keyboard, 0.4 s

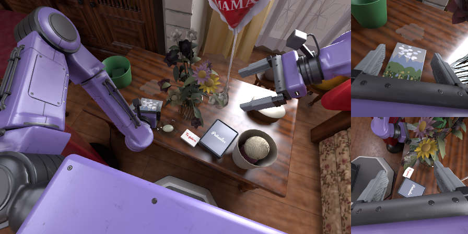R 184 368 281, -73 67 14, 10 -9 99, 94. L -124 624 386, -3 49 87, 100 9 -1, 94. Camera 1098, 0 88 47, 100 0 0

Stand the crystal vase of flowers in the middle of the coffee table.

L> d78 f22 s35 i10 e10 l5
